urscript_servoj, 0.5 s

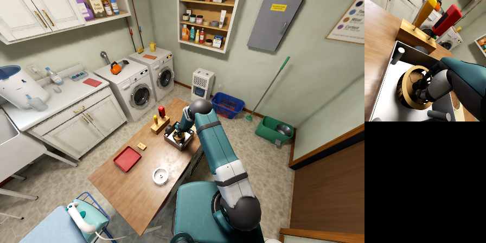R joints -23 63 95 -11 -4, 590 240 78, -6 -7 -100, 89 44 -8, 19, tips 15 23 124, 15 70 125, 7 44 64. Torso joints 869. Base. Camera 16 178 955, 63 4 -78, 6 -100 0
servoj([-0.4028, 1.1071, 1.6568, -0.1856, -0.0682])
rq_move(204)
set_thumb([0.015, 0.023, 0.124])
set_index([0.015, 0.070, 0.125])
set_middle([0.007, 0.044, 0.064])
set_torso([0.869])
set_base([0.000, 0.000, 0.0000])

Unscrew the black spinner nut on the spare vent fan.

servoj([-0.3578, 1.1661, 1.8206, -0.6385, 0.9130])
rq_move(202)
set_index([0.015, 0.072, 0.125])
set_middle([0.007, 0.043, 0.072])
set_base([0.000, 0.000, -0.0003])
